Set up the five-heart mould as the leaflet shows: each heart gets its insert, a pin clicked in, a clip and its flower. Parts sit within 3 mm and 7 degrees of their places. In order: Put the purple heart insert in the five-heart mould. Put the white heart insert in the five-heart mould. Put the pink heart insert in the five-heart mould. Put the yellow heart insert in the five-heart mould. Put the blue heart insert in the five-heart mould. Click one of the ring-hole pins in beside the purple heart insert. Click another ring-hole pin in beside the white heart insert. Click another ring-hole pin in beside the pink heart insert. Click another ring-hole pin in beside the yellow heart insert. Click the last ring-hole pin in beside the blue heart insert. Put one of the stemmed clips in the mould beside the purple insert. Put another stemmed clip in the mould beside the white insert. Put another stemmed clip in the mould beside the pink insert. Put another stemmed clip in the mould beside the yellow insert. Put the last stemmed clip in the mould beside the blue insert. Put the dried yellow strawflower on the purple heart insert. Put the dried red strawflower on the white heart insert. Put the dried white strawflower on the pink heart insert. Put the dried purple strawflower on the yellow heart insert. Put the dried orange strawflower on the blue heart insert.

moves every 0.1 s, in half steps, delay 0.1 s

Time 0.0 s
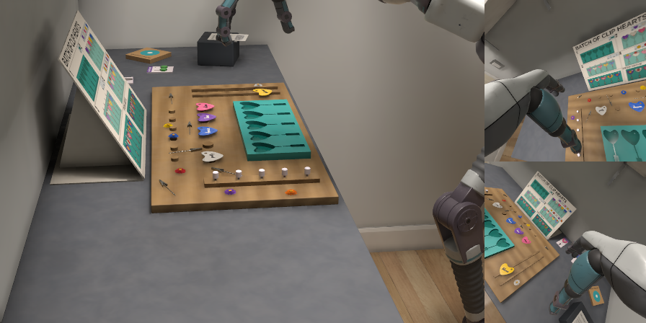C524 R501609789499600499412499453119t521486652i530630654m506630655e599478835 L512603632500600500588500548119t522514652i530370654m506370654e623594585

hold
Li499500500m500502500
Li497500500m500524498
Li495500500m500553482
Li494500499m502566454
Li495500499m503547449
Lm502520465
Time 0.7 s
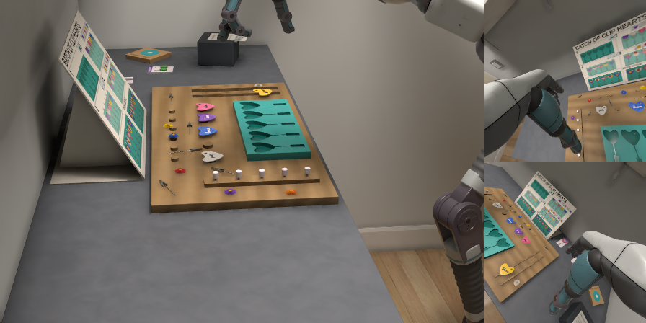C524 R501609789499600499412499453119t521486652i530630654m506630655e599478835 L512603632500600500588500548089t522514652i524373654m507436622e623594585

Lm501505486
Lm500502492
Lm500500494
hold
hold
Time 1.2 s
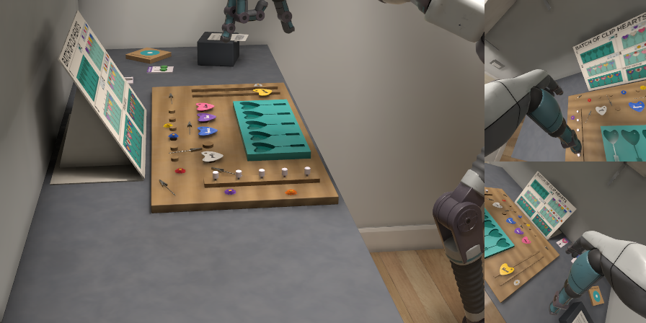C524 R501609789499600499412499453119t521486652i530630654m506630655e599478835 L512603632500600500588500548083t522514652i522376654m508446594e623594585

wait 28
L498506507t500498500i499502500
L494516517501502499500t500495501i499506500
L491528531500506497500t500492501i500508500
L487538542502508496500t500490501i500506499
L484546550502508496500t500490500
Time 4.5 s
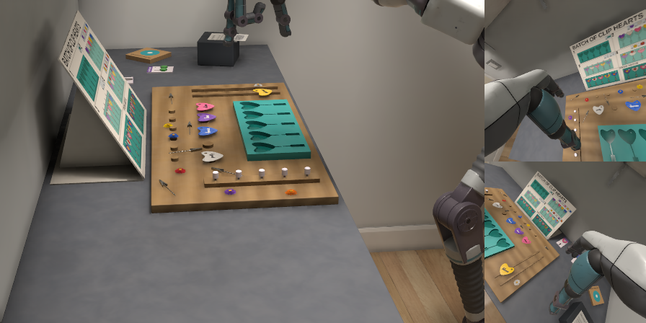C524 R501609789499600499412499453119t521486652i530630654m506630655e599478835 L511606636501600500589499546073t522509653i521384657m508445593e621596587

L481550556502508496500t500490500i500504499
L481552559503510497500t500490500i500507499
L483554558503510497500t500490500i500509495e479518525
L484552556502508496500t500490496i501510490e479518528
L483548558502508496500t501489489i502509486e476522533
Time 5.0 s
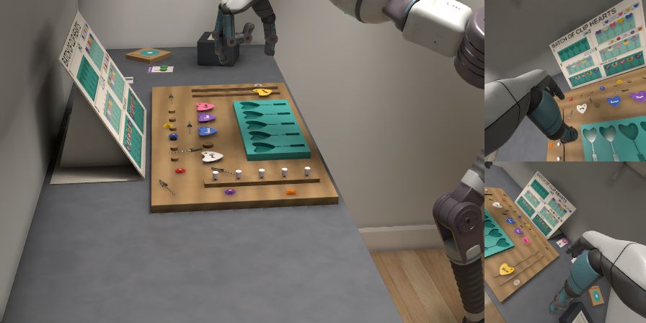C524 R501609789499600500412499453119t521486652i530630654m506630655e599478835 L506621652505600502592494538049t522491653i522398652m508445593e614603596

L484552559503510494500t502490484i501504491e476524533
L484554559502510496500t501493486i501503492e479524533
L481552556502510496500t501495490i501503494e478524535
L483550558503510497500t500497496e479522536
L483554558503508497500t501499498e479520536
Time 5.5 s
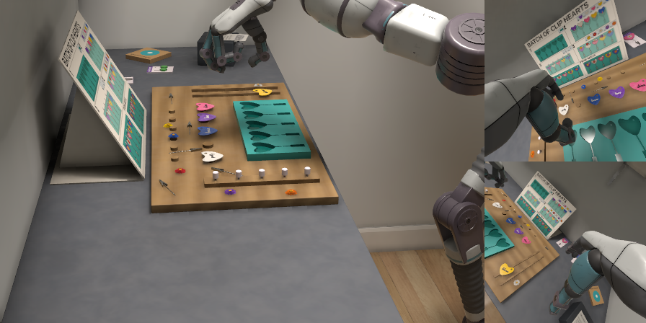C524 R501609789499600500412499453119t521486652i530630654m506630655e599478835 L501634667510599503595489530031t524477635i524407637m508445593e608608604

L483552558502508496500e479520539
L483554558502510496500
L483550558502510496500
L483550558502508496500t499500500
L483552560500508497500
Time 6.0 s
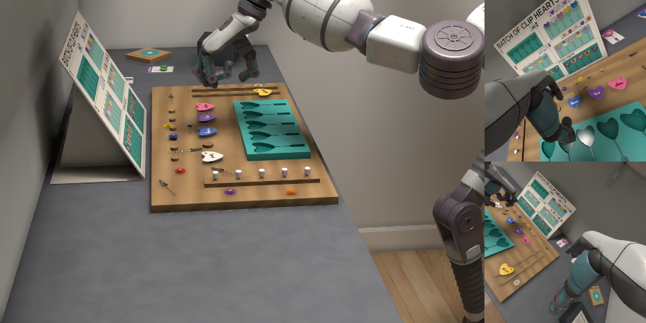C524 R501609789499600500412499453119t521486652i530630654m506630655e599478835 L497648683515599503596484521029t525476633i524408635m508445593e602613615

L484552559500510497500
L483550558502510496500e482512542
L485544548503508497500
L488536539501506499500
L492526529500504500500
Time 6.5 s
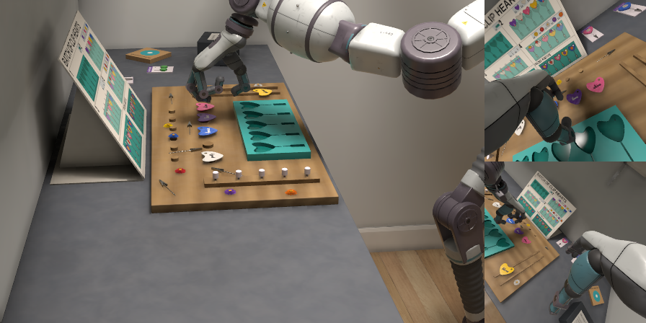C524 R501609790499600500412499453119t521486652i530630654m506630655e599478835 L492662698520598503597480513029t524476633i524408635m508445593e596618628

L495516518500502500500
hold
hold
L500500500
L500500500
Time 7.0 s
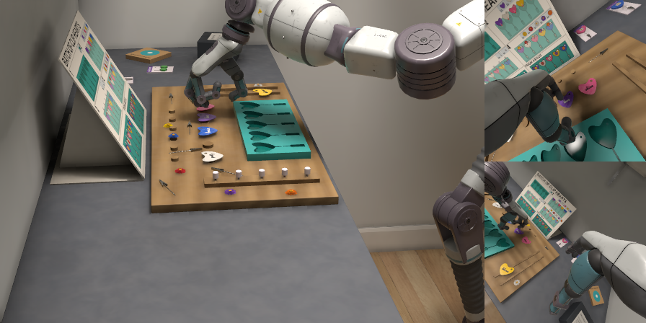C524 R501609789499600499412499453119t521486652i530630654m506630655e599478835 L491666702521598502597479511029t524476633i524408635m508445593e595619632

L500502500
L500508500
L500516500
L499522501
L499524501
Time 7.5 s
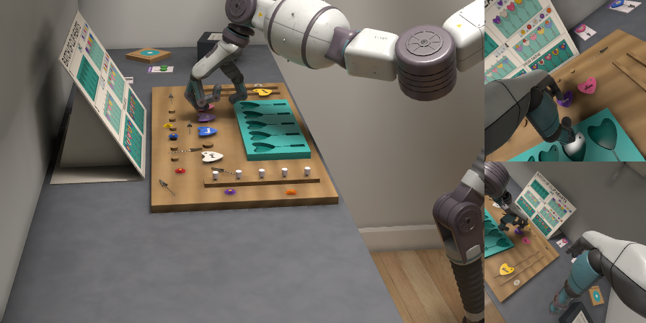C524 R501609789499600499412499453119t521486652i530630654m506630655e599478835 L491669703521598502597479511029t524476633i524408635m508445593e595621632

L501522501
L500516500
hold
hold
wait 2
L501502499
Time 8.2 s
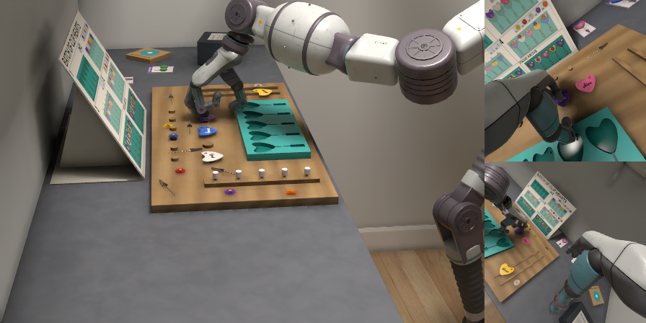C524 R501609789499600499412499453119t521486652i530630654m506630655e599478835 L491672703520598502597479511029t524476633i524408635m508445593e596622633

hold
L501504501
hold
L500504500i500500501
hold
hold
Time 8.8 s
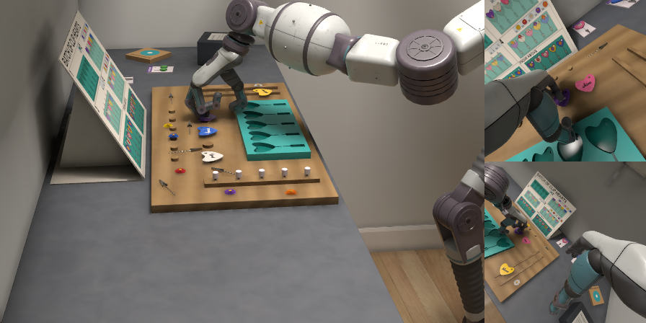C524 R501609789499600499412499453119t521486652i530630654m506630655e599478835 L491672703520598502597480511028t524476633i525409635m508445593e596622633

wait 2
L496504498
L490504498i499499501
L487504498i499498501
L487504498i499497501
L490504498
hold
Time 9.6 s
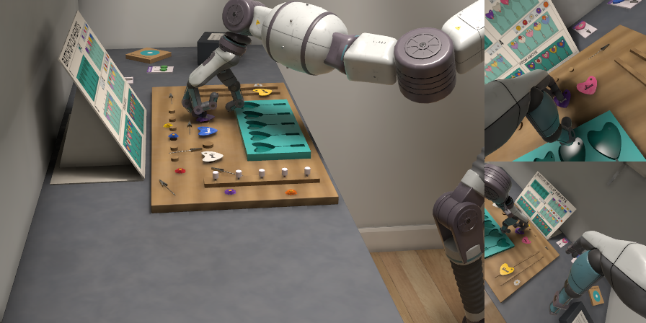C524 R501609789499600499412499453119t521486652i530630654m506630655e599478835 L488673702520598502597480511028t524476633i525409635m508445593e595622634

Li499497501
hold
Li499497501
hold
L499502501i499496501
L499498501
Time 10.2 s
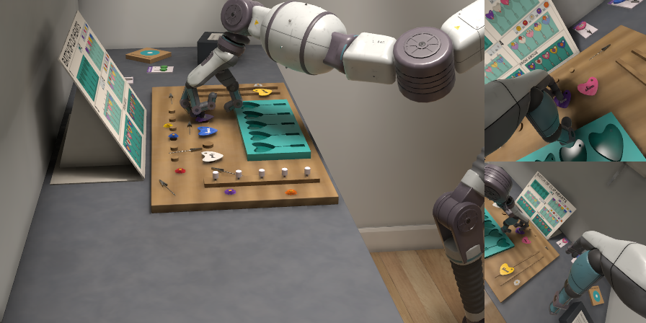C524 R501609789499600499412499453119t521486652i530630654m506630655e599478835 L488672702520598502597480511028t524476633i525408635m508445593e595622634

L492492500500500506500
L479488501498500521500
L473488501496500531500i500501500
L475492499496500531500i500503499
L480496499499500523500
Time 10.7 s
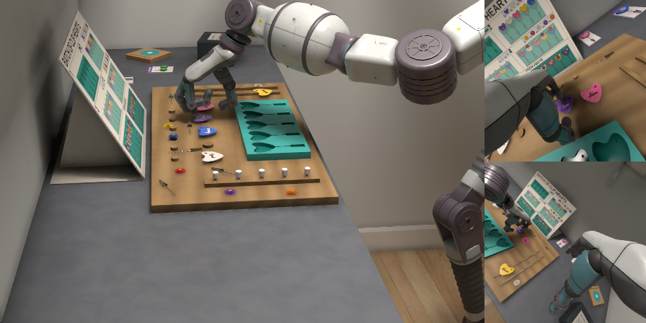C524 R501609789499600499412499453119t521486652i530630654m506630655e599478835 L483670702504600500599496511030t524476633i524405636m508445593e597623632

L490502501
L497506500500500503500
L500504500
hold
hold
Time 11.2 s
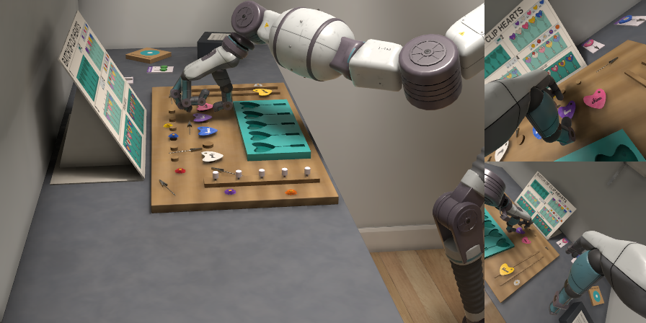C524 R501609789499600499412499453119t521486652i530630654m506630655e599478835 L480670702497600500599503511029t524476633i524407635m508445593e598625631

L503506500
L504512499
L504518499
L501518499e503502497
L501514499
L500508500
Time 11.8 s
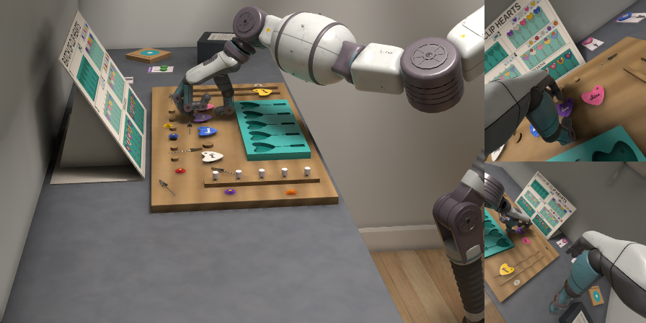C524 R501609789499600499412499453119t521486652i530630654m506630655e599478835 L481674702497600500599503511029t524476633i524407635m508445593e599626631

L500506500
hold
L500500500
Lt500497500i500504500
Lt500496500i500505500
Li500505500
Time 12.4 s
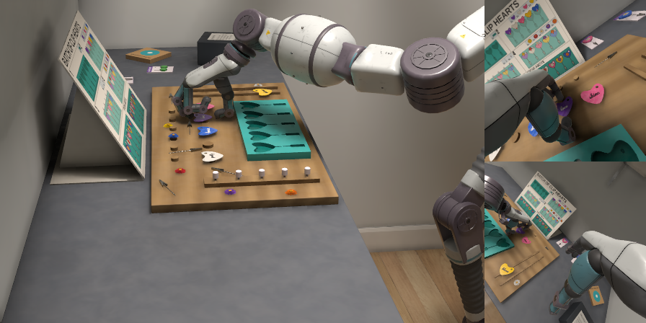C524 R501609789499600499412499453119t521486652i530630654m506630655e599478835 L481675702497600500599503511028t524475633i525408635m508445593e599626631

Lt501496500i501505500
Li501505500
Lt500497500i500505500
Lt500497500i500505500
Lt500502500i500501500
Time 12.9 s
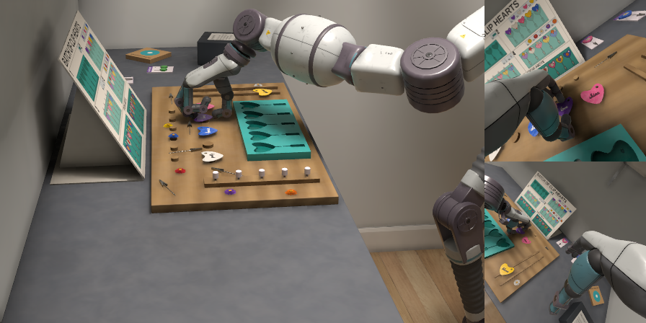C524 R501609789499600499412499453119t521486652i530630654m506630655e599478835 L481675702497600500599503511018t524470633i526417635m508445593e599626631

Lt500500499i500502499m500500499
Lt500499499i500502499m500500496
hold
Lt500497500i500503499m500500496
Lm500500496
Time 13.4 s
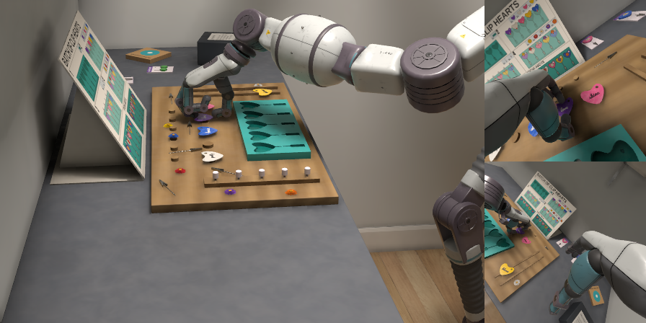C524 R501609789499600499412499453119t521486652i530630654m506630655e599478835 L481675702497600500599503511017t524469633i526418635m508445589e599626631

Li501504499m500500496
Lt500498499
L500498500
L500490500
L503480492
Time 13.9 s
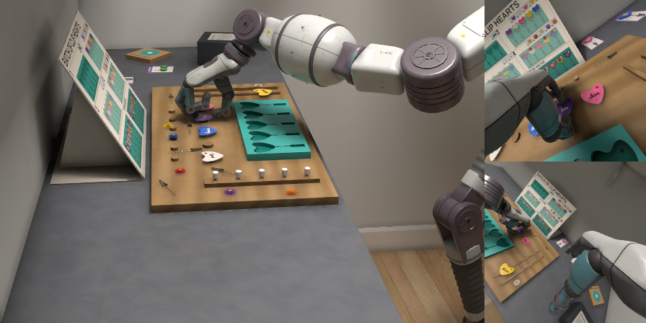C524 R501609789499600499412499453119t521486652i530630654m506630655e599478835 L481674702497600500599503511016t524468634i526418635m508445585e599626631

L509470480501500501500
L521468458506500500500
L534468434510498502500e540498432
L545476414513498502500e558502415
L552488404514498500500e570510411
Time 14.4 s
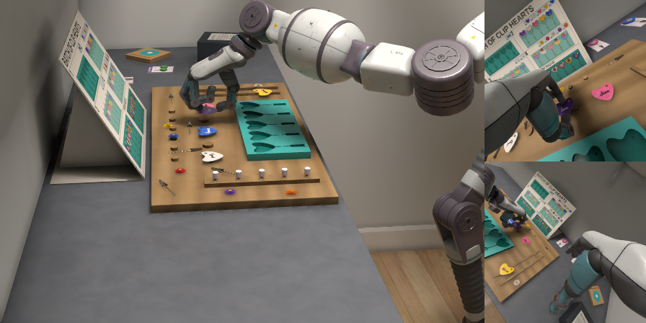C524 R501609790499600499412499453119t521486652i530630654m506630655e599478835 L487666691495600504599504512016t524468634i526418635m508445585e608625617

L557500400516498499500e582516412
L559502400516498499500e589514416
L564500401516496502500e594510419
L566500404516496502500e598508424
L568508414514498500500e595506435
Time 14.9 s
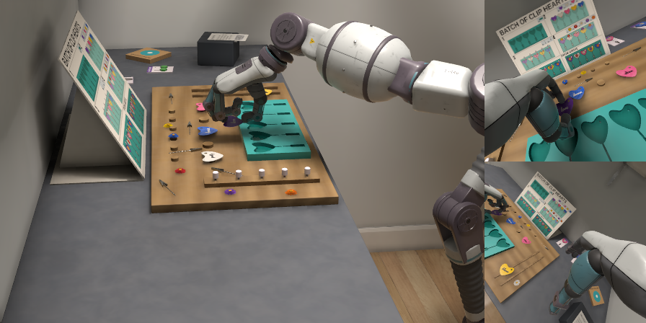C524 R501609789499600499412499453119t521486652i530630654m506630655e599478835 L503666665493598518599504515016t524468634i526418635m508445585e632629594

L559512428513498499500e585506447
L547516448510498499500e568506464
L531518468e546504479
L515510483503500500500
L506508495
